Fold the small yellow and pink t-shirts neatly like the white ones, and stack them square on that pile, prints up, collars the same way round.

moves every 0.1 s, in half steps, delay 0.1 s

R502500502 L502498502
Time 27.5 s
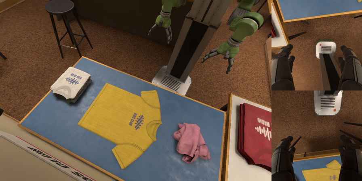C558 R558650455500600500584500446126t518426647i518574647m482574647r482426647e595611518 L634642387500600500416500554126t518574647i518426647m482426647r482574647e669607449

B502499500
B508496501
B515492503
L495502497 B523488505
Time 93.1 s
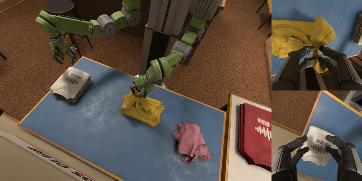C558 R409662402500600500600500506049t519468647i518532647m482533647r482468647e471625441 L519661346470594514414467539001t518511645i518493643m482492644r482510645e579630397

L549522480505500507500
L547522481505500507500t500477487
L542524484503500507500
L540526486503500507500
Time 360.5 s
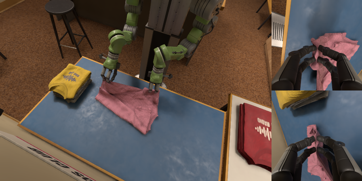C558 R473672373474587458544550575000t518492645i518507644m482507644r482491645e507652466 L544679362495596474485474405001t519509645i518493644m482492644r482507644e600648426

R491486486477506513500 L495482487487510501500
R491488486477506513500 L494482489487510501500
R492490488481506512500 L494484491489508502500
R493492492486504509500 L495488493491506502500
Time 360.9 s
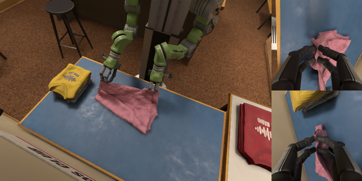C558 R471669370464576446542565563000t518492645i518507644m482507644r482491645e508654471 L542675359492594466479465409001t519509645i518493644m482492644r482507644e600648426

L499494496
L500498500498502500500
hold
hold
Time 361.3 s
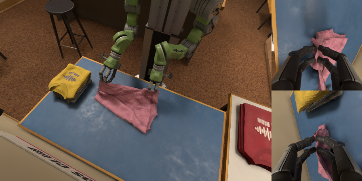C558 R470668369461572443540569560000t518492645i518507644m482507644r482491645e508654474 L542674358491593464477462410001t519509645i518493644m482492644r482507644e600648426

L502500500
hold
R504500503 L497498495504506499500
R505502505 L494498491509510496500
R506504509502502498500 L489500485513516495500
R508504512503502496500 L486500481518520494500
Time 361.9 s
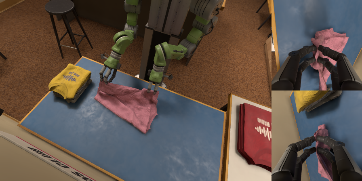C558 R470668369461572443540569560000t518492645i518507644m482507644r482491645e508654474 L541674357491594467473466410001t519509645i518493644m482492644r482507644e598647425

R510506512503500496500 L485500476520520492500
R510508512503500496500 L483498476520520492500
R510508512505500497500 L482498478518522492500
R509508514 L484500478518522492500
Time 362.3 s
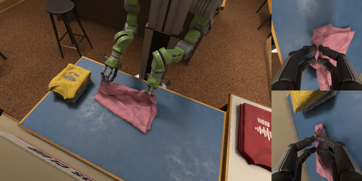C558 R472670372462574445542567561000t518492645i518507644m482507644r482491645e508654476 L537675352493598482459480411001t519509645i518493644m482492645r482507644e590643416

R511510515505500497500 L482500478518522492500
R511510515505500497500 L483502476517520489500
R511512515505500495500 L483504476517520487500
R511514517507500495500 L481506475517522487500
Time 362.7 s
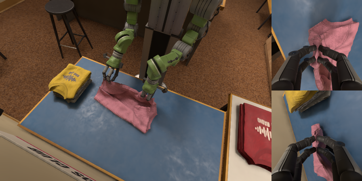C558 R474672374464577447544564563000t518492645i518507644m482507644r482491645e508654477 L534675348498600496444496417000t519509645i518493644m482492645r482507644e582637406

R513514517507500495500 L481510475515522487500
R513514517507500495500 L481512475515522487500
R513514517507500495500e500500502 L482514478515520487500e460460455
R513516517507500495500e500500508 L482516478515520487500e458462454
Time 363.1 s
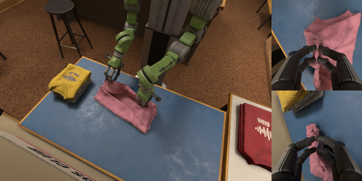C558 R477675378467581451546559566000t518492645i518507644m482507644r482491645e508653479 L530677342509599508432512428000t519509645i518493644m482492645r482507644e573629395

R513520515505500495500e500498510 L484518480513520486500e456470456
R511522515505500495500 L486522481512520484500
R513524517507500495500 L486526481512520482500
R513524517507500495500 L485526483512518482500
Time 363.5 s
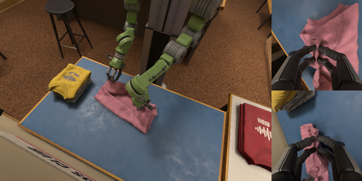C558 R479679381469584455548554569000t518492645i518507644m482507644r482491645e508653481 L526682338522596517425527440000t519509644i518493644m482492645r482507644e563622385

R510522512505500497500 L488522487509514488500
R508516510r500532480 L493516492506510491500
L498508498503506496500
R504500503500500498500
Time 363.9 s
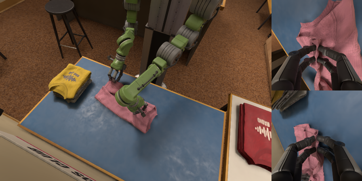C558 R481684383471586458549551571000t518492645i518507644m482507644r482491645e508653483 L524687335534591521423540451000t519509644i518493644m482492645r482507644e555618378

hold
hold
hold
L502498500500500502500t499479488i500530481r500470481
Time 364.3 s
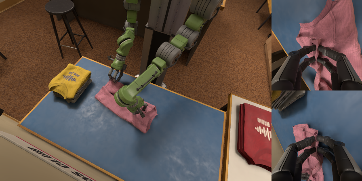C558 R481684384472586458549550571000t518492645i518507644m482507644r482491645e509653483 L524687335534592521422540452000t519509644i518493644m482492645r482507644e554618378

L502498502497500505500t499480489i500529482m500530481r500471482
R502498502500500502500 L504498503494500509500t500485493i500522489m500523488r500478488
L504496503494500511500t500497499i500505498m500507497r500495498
L504494501494500511500t500505502i500493502m500495502r500507502
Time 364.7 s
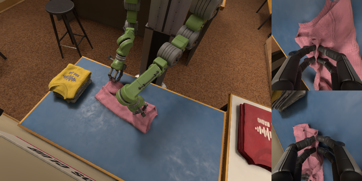C558 R481684384471586458549551571000t518492645i518507644m482507644r482491645e509653483 L524687335530594518420535451001t519509645i518493644m482491645r482507644e556620379

L504496503494500511500t500506502i500492502m500493502r500509502
L502498502494500511500t500510502i500488502m500488502r500512502
L502496502494500511500t500504501i500495501m500494501r500506501
L502496500494500511500t500506500i500493500m500493500r500507500
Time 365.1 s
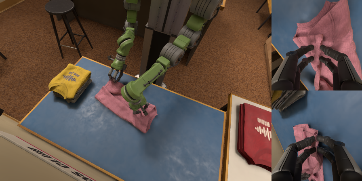C558 R481684384471586458549551571000t518492645i518507644m482507644r482491644e508653483 L524686335522596514418526449018t519517647i518483646m482483647r482517647e561624383

L504496501494500511500t500501500i500498500m500499500r500502500
L500496500493502513500t500505500i500494500m500495500r500505500
L496496497493502513500t500502500i500498500m500498500r500502500
L484496488493504513500t500505500i500495500m500495500r500505500
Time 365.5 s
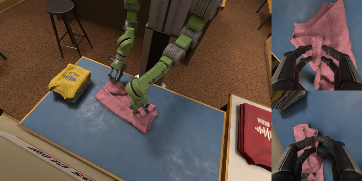C558 R481684384471586458549551571000t518492645i518507644m482507644r482491644e508653483 L523686334514599509415516449026t519521647i518479647m482479647r482521647e565627387

L470496477491506512500t500501500i500499500m500498500r500501500
L462498476491508512500t500504500i500495500m500495500r500504500
L459496479493510513500i500497500
L459490489495518513500i500497500
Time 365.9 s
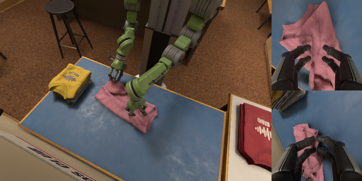C558 R481684384471586458549551571000t518492645i518507644m482507644r482491644e508653483 L517685330505600503412506453033t519525647i518475647m482475647r482525647e564629386

L461486500496528511500
L457480511496534511500
L450472516498536512500
L445470519498536512500
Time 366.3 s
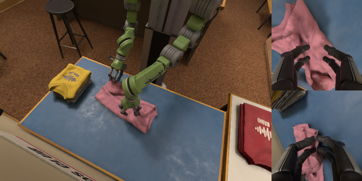C558 R481684384471586458549551571000t518492645i518507644m482507644r482491644e508653483 L507682330497600500404498472037t519527647i518473647m482473647r482526647e562628385

L444470525498536512500
L443476529498534512500
L442478531498534512500
L446488534500534510500
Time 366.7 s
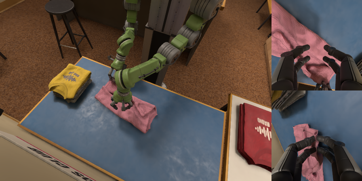C558 R481684384471586458549551571000t518492645i518507644m482507644r482491644e508653483 L494677335489599500401489498037t519527647i518473647m482473647r482526647e557626386

L447494536500534508500
L450500534500534508500
L447504536501534506500
L447506538501534506500
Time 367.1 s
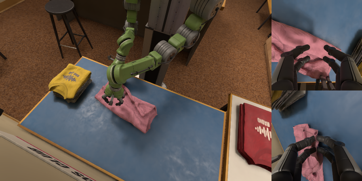C558 R481684384471586458549551571000t518492645i518507644m482507644r482491644e508653483 L482676342484599504404484523037t519527647i518473647m482473647r482526647e553624387

L447508540501534504500
L446512542501532504500
L446512542501532506500
L458514536501526506500
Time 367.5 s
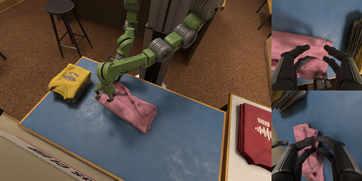C558 R481684384471586458549551571000t518492645i518507644m482507644r482491644e508653483 L470678351484598509413481545037t519527647i518473647m482473647r482526647e546621388

L470510528501518504500
L487506516502510502500
hold
hold
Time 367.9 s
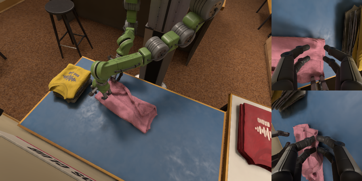C558 R481684384471586458549551571000t518492645i518507644m482507644r482491644e508653483 L464680356483598512419479555037t519527647i518473647m482473647r482526647e541620389

hold
L502498500
hold
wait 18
L499502506
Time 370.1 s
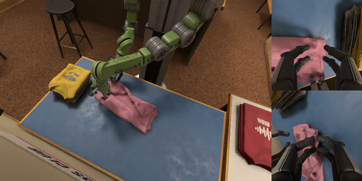C558 R481684384471586458549551571000t518492645i518507644m482507644r482491644e508653483 L464680356482598512419479555037t519527647i518473647m482473647r482526647e541620389

L494508509
L489516512
L485520513
L489524514
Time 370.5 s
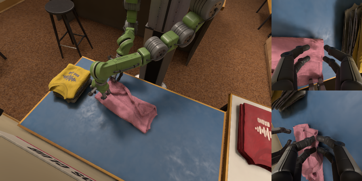C558 R481684384471586458549551571000t518492645i518507644m482507644r482491644e508653483 L462683357483598512419479555037t519527647i518473647m482473647r482526647e540620389

L492524511
L496528507
L497528505
L499524504
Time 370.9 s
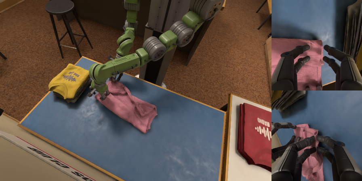C558 R481684384471586458549551571000t518492645i518507644m482507644r482491644e508653483 L460689359483598512419479555037t519527647i518473647m482473647r482526647e538621390

L502518502
hold
L504502501
hold
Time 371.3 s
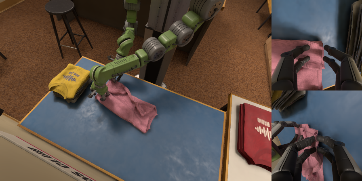C558 R481684384471586458549551571000t518492645i518507644m482507644r482491644e508653483 L460692359483598512419479555037t519527647i518473647m482473647r482526647e538622390

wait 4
L502500500
L502502502
L502504502
L502504502
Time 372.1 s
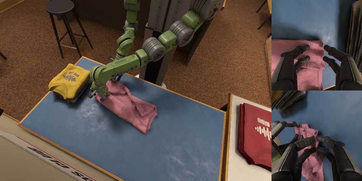C558 R481684384471586458549551571000t518492645i518507644m482507644r482491644e508653483 L460693360483598512419479555037t519527647i518473646m482473647r482526647e538622390

L502502500
L502502500
L502504502
L502506502
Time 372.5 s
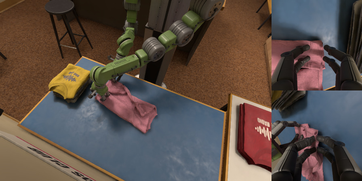C558 R481684384471586458549551571000t518492645i518507644m482507644r482491644e508653483 L460694359483598512419479555037t519527647i518474646m482473647r482526647e537622390

hold
L502506502500500500500i500499501
Lm500499500
hold
L504508503i500498501
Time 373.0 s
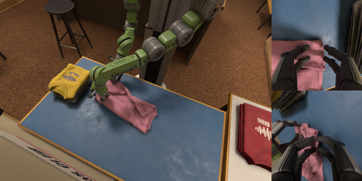C558 R481684384471586458549551571000t518492645i518507644m482507644r482491644e508653483 L459694360483598511419479555036t519527647i518474646m482474646r482526647e537622390

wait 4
R502498500 Lm500498501
R502494502 L504510503
R502490502 Li500497501
R504488503498500502500
